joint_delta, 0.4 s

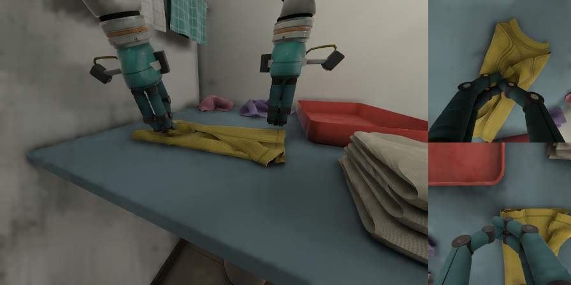R joints 103 36 -68 85 82 -93 -104, 534 -14 41, 10 -1 -99, -99 8 -10, 0, tips 0 -1 138, 12 -5 142, -12 -7 140. L joints 154 -23 147 131 -73 -63 120, 452 215 38, 34 -4 -94, 90 31 31, 0, tips 0 6 145, 12 -5 147, -12 -2 145. Torso joints 432. Base. Head 17 23. Camera 191 27 123, 88 27 -39, 29 -96 0

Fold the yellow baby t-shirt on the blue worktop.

R494493500478506502483500t500492503i500512505m500514507 L502498499497482501512500t500481487i500515490m500509493
